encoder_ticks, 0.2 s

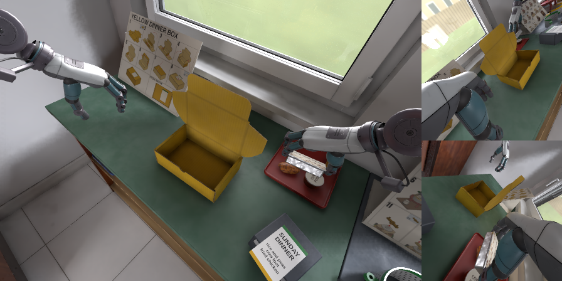R joints 117 48 -90 84 101 -50 -45, 879 -226 898, 23 -10 -97, 34 94 -1, 98, tips 20 0 154, 30 121 155, 6 116 155. L joints 93 53 -45 80 88 -75 -31, 843 383 945, 0 0 -100, -66 75 0, 77, tips 21 -9 153, 30 -106 155, 5 -106 154. Torso joints 371. Base. Camera 487 -17 1347, 64 12 -76, 26 -97 6
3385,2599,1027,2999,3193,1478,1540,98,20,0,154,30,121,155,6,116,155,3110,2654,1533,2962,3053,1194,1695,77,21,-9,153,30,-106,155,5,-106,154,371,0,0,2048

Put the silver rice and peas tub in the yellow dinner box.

3400,2652,1005,3118,3152,1496,1624,83,21,13,156,29,110,156,6,116,155,3112,2654,1533,2962,3052,1193,1696,77,21,-9,153,30,-107,154,5,-106,154,370,0,0,2048
